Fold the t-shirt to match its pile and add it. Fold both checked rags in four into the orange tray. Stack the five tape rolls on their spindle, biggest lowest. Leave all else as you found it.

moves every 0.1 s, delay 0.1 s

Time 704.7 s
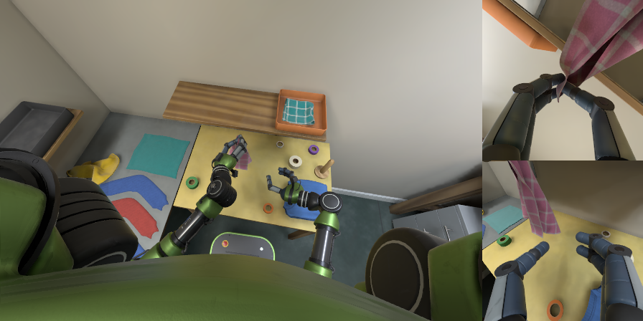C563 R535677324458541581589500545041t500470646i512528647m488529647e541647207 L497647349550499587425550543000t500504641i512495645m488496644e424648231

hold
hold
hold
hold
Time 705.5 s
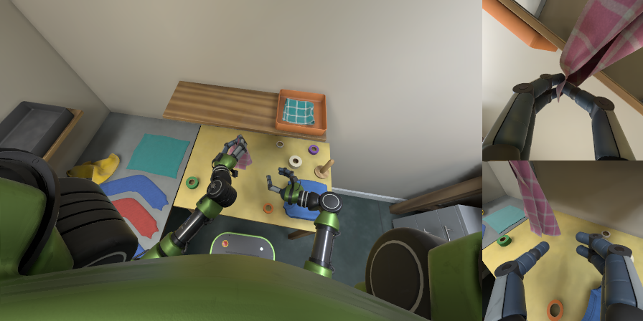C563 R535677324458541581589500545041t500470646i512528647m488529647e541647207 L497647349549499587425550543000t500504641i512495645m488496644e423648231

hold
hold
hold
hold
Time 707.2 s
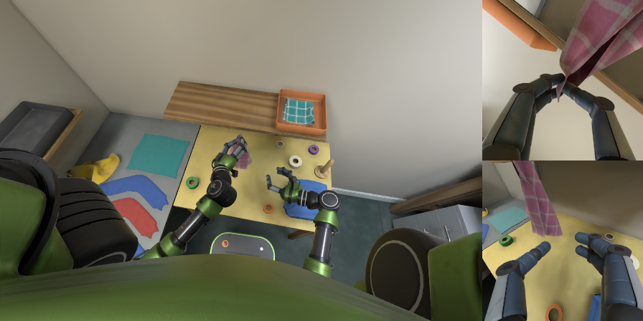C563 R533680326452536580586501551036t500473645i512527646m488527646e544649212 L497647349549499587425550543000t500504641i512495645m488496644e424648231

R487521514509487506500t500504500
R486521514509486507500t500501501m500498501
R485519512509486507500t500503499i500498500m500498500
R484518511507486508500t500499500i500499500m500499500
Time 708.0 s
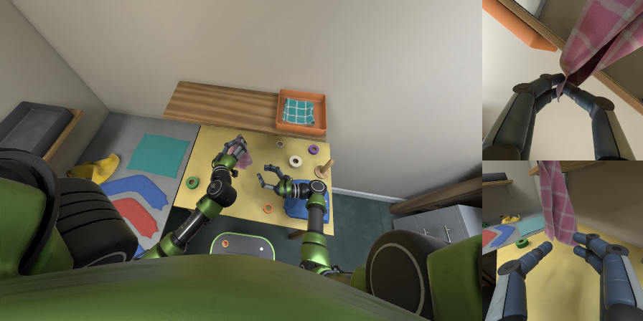C563 R522692334426513566567505574031t500475645i512524646m488524646e553653235 L497647349549500587425550543000t500504641i512495645m488496644e423648231

R477512507498488511500
R479509506498490510500
R483506503499492508500
R487504501499495505500
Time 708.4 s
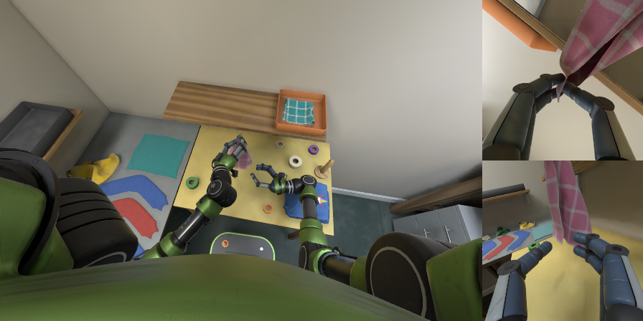C563 R515696336417504556556515582031t500475645i512524646m488524646e556653247 L497647349549500587425550543000t500504641i512495645m488496644e423648231

R492502500500497503500
hold
hold
hold
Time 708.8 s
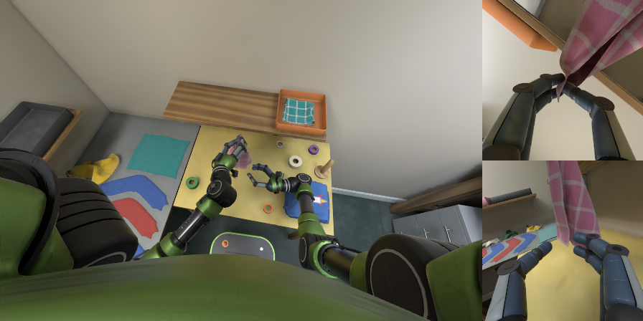C563 R512697336415501553552517584031t500475645i512524646m488524646e556652250 L497647349549500587425550543000t500504641i512495645m488496644e423648231

hold
hold
hold
hold
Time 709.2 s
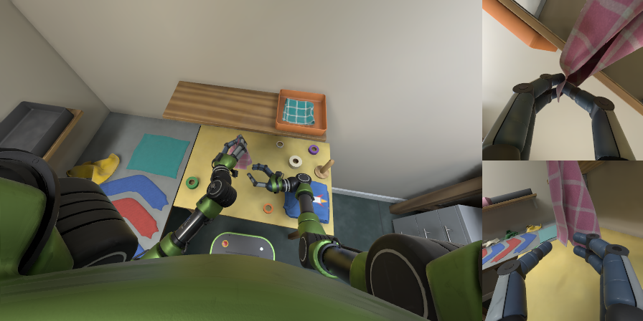C563 R512697336415501553552517584031t500475645i512524646m488524646e556652250 L497647349549500587425550543000t500504641i512495645m488496644e423648231

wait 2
R499500500
R497500501
R494500503
R491500505
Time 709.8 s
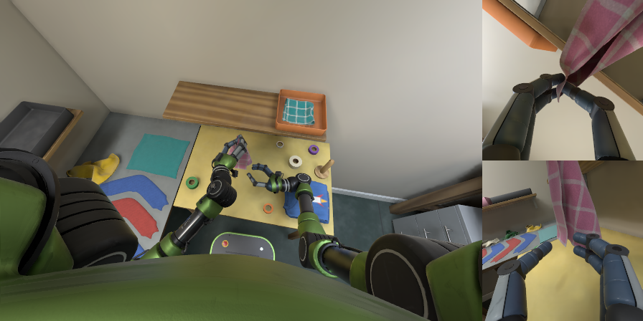C563 R511697337415501553552517584031t500475645i512524646m488524646e556652251 L497647349549500587425550543000t500504641i512495645m488496644e423648231

R488500507499500500500
R485500508
R483500507
R482500505
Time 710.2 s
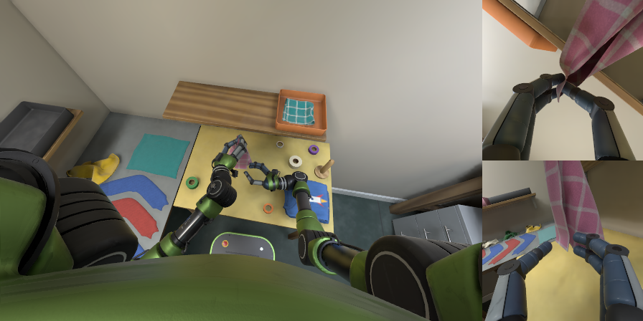C563 R507697340415502553552518583031t500475645i512524646m488524646e556652253 L497647349549500587425550543000t500504641i512495645m488496644e423648231

R481500503
R481500502
R482500501
R485499499
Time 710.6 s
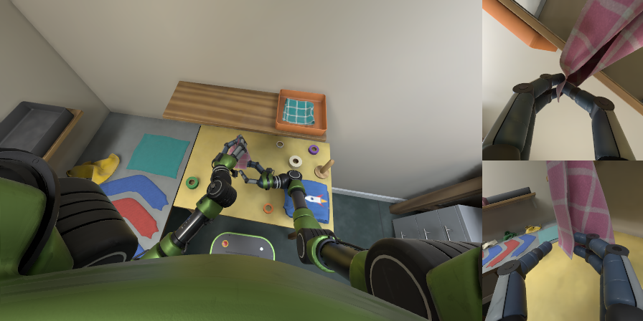C563 R501697341415502553552518583031t500475645i512524646m488524646e554652254 L497647349549500587425550543000t500504641i512495645m488496644e423648231

R488499498
R492499498
hold
hold
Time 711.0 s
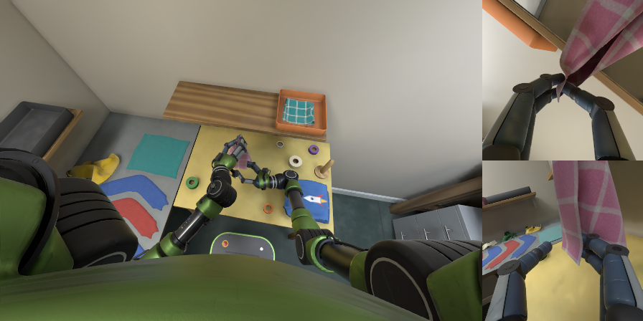C563 R498697340415502553552518583031t500475645i512524646m488524646e554652254 L497647349549500587425550543000t500504641i512495645m488496644e423648231

hold
R500500499
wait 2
Rt500501500m500499500
R501499500t500506498i500496499m500495499
Rt500501500i500500501m500499500
R501500501t500507498i500495499m500495499
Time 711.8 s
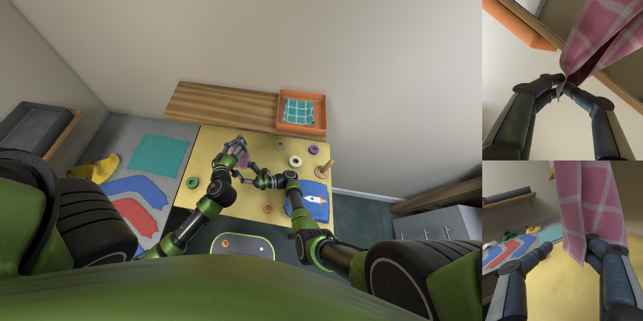C563 R498697341415502553552518583026t500478644i512522646m488521646e554652254 L497647349549500587425550543000t500504641i512495645m488496644e423648231

R501500501t500501501i500499501m500498501
R501500501t500503501i500496500m500496501
Rt500502502i500497501m500497501
R502500500t500503501i500496500m500495500
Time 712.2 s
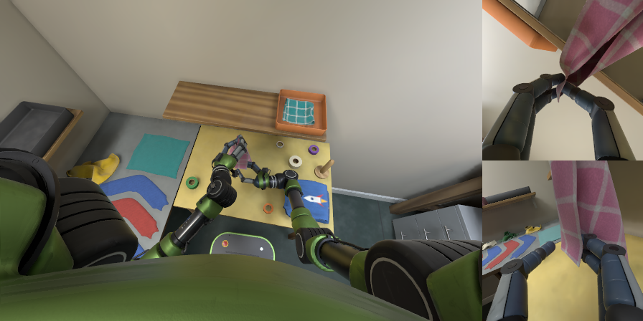C563 R498698341415502553552518583020t500481646i512519647m488518647e554652255 L497647349549500587425550543000t500504641i512495645m488496644e423648231

R502500500t500504500i500495500
Rt500504499i500498499m500497499
R501500501t500511496i500492498m500492498
Rt500505500i500495500m500495500
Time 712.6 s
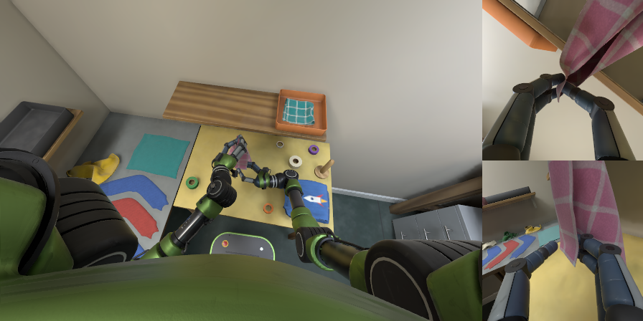C563 R499698342415502553552518583011t500486645i512515646m488514646e554652255 L497647349549500587425550543000t500504641i512495645m488496644e423648231

R501500501i500497501
R502500500t500501502i500498501m500497501
Rt500503501i500496501m500496501
R502499500t500505500i500495500m500495500
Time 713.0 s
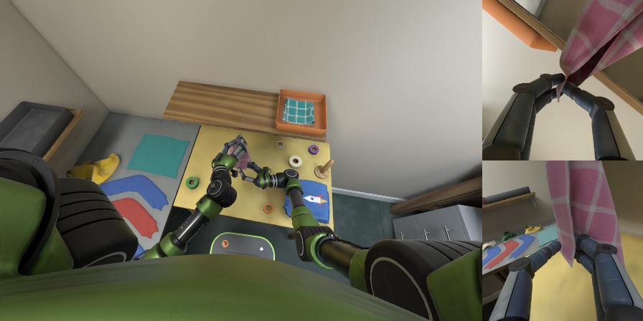C563 R499698342415502553552518583002t500490646i512511647m488509647e554651256 L497647349549500587425550543000t500504641i512495645m488496644e423648231

R501499500t500505500i500495500m500495500
Rt500505500i500494500m500494500
Rt500506500i500494500m500494500
Rt500504499i500493499m500493499
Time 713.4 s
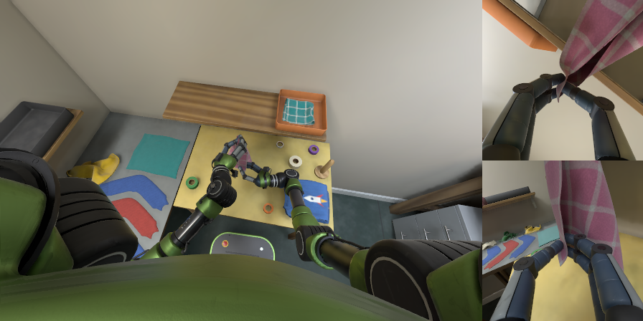C563 R499698342415502553552518583000t500493647i512507648m488506648e554651256 L497647349549500587425550543000t500504641i512495645m488496644e423648231

Rt500508496i500493497m500492496
Rt500518491i500486494m500485493
Rt500526485i500480489m500479488
Rt500527484i500479489m500477488
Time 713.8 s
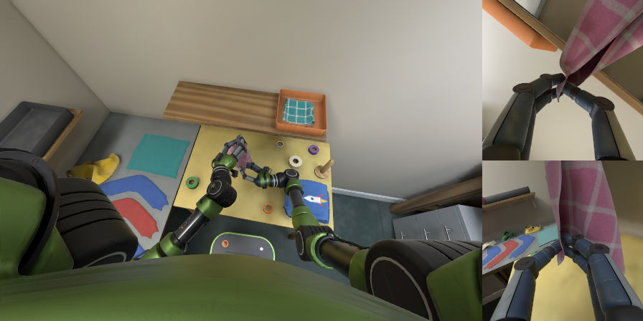C563 R499698342415502553552518583000t500494646i512505648m488505648e554651256 L497647349549500587425550543000t500504641i512495645m488496644e423648231

hold
Rm500479489
hold
hold
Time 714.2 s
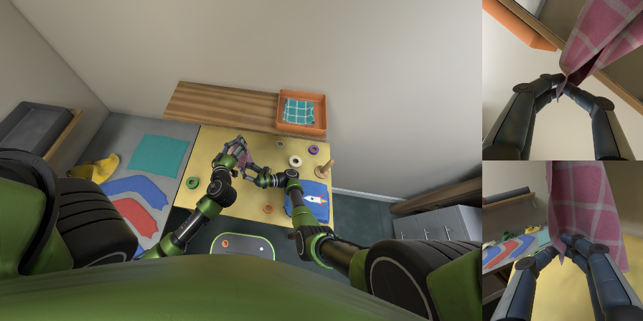C563 R499698342415502553552518583000t500495646i512505647m488504647e554651256 L497647349549500587425550543000t500504641i512495645m488496644e423648231

hold
hold
hold
hold
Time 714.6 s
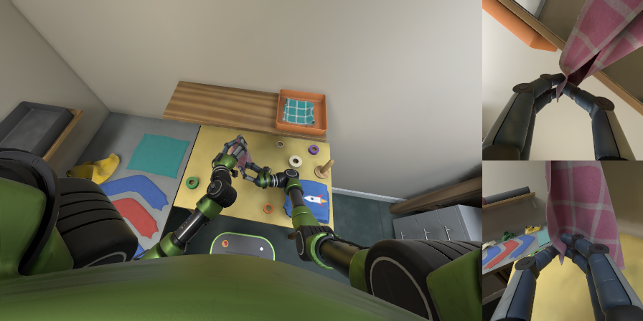C563 R499698342415502553552518583000t500495646i512505647m488504647e554651256 L497647349549500587425550543000t500504641i512495645m488496644e423648231

hold
hold
hold
hold
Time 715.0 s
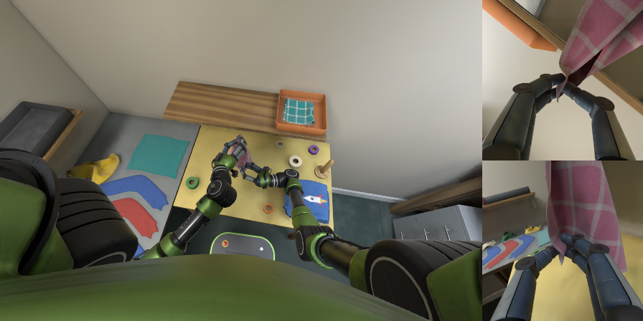C563 R499698342415502553552518583000t500495646i512505647m488504647e554651256 L497647349549500587425550543000t500504641i512495645m488496644e423648231

hold
hold
hold
hold
hold
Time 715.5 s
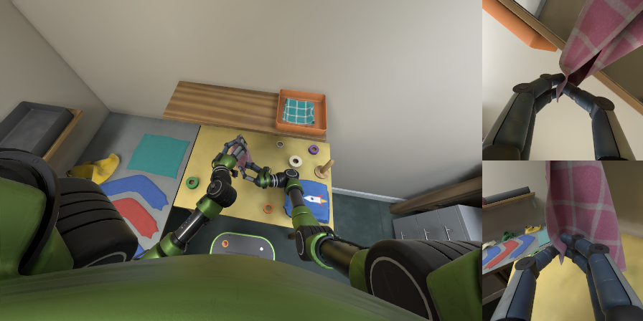C563 R499698342415502553552518583000t500495646i512505647m488504647e554651256 L497647349549500587425550543000t500504641i512495645m488496644e423648231

hold
hold
hold
hold
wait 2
